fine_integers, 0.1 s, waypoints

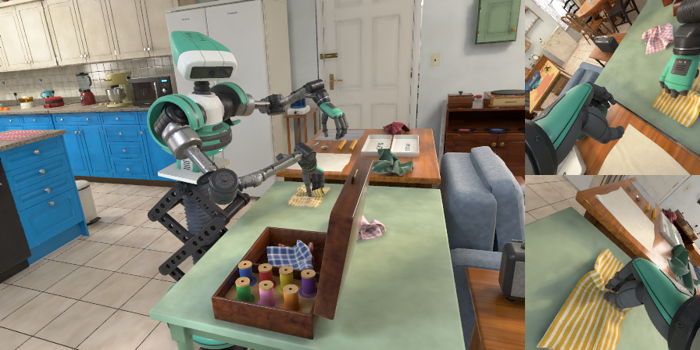R 454 60 16, 1 0 -100, -3 100 0, 0, tips 15 35 125, 21 51 126, 4 50 126, -12 47 122, -28 49 109. L 515 230 209, -1 0 -100, -87 49 1, 48, tips 15 -16 124, 21 -78 125, 4 -78 125, -12 -79 122, -27 -81 109. Base. Camera 812 -1269 564, -37 87 -32, 93 36 -9
45443,5979,1602,-535,31284,14,23,1462,3506,12538,2135,5061,12575,364,4997,12634,-1226,4703,12208,-2804,4950,10934,51467,23005,20861,15751,-27077,-119,4780,1495,-1564,12429,2096,-7841,12534,384,-7847,12501,-1246,-7901,12185,-2720,-8051,10911,0,0,0

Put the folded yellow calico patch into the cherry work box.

45438,5896,1202,-532,31314,-7,12,1657,5095,12047,2009,4283,12276,477,4503,12341,-1223,4771,12201,-2792,4943,10933,51463,22985,20824,15747,-27071,-121,4798,1503,-1540,12429,2093,-7848,12531,387,-7854,12497,-1243,-7917,12186,-2725,-7999,10898,0,-8,1
